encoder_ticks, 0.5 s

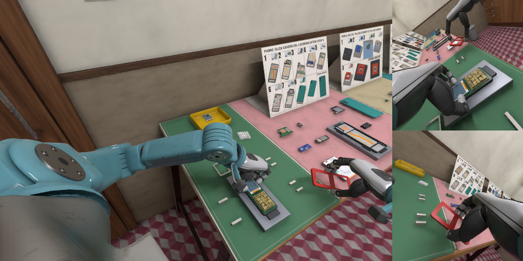R joints 101 24 -114 82 -127 10 -120, 631 6 57, 12 39 -91, 76 56 33, 45, tips 15 17 124, 21 76 126, 4 76 125. L joints 34 41 -34 128 37 -79 38, 466 157 25, -4 -15 -99, -96 28 -1, 19, tips 17 -23 107, 17 -69 108, 6 -45 62. Torso joints 230. Base. Camera 158 62 490, 51 55 -66, 73 -68 0
3194,2316,746,2976,598,2165,684,45,15,17,124,21,76,126,4,76,125,2437,2516,1665,3499,2465,1145,2480,19,17,-23,107,17,-69,108,6,-45,62,230,0,0,2048

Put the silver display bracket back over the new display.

3194,2316,747,2976,597,2166,684,30,16,34,121,22,65,124,4,70,123,2452,2535,1686,3514,2497,1123,2477,30,15,-16,107,16,-78,107,6,-44,70,230,0,0,2048
